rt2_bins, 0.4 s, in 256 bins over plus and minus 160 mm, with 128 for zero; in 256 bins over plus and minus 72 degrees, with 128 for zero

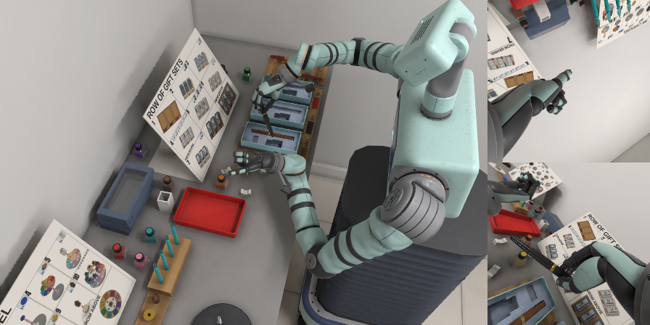R 473 -145 171, 16 17 -97, 85 49 22, 9, tips 13 28 104, 20 49 106, 6 50 105. L 469 101 241, 18 42 89, -97 -5 22, 0, tips 54 -80 67, 19 -41 57, 4 -41 60. Base. Camera 273 789 1142, 16 -59 -79, -96 -27 0

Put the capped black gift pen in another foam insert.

0 128 90 104 121 139 161 255 128 128 128 128 128 128 128 128 128 128 128 128 128 128 128 255 128 128 128 128 128 128 128 128 128 128 128 128
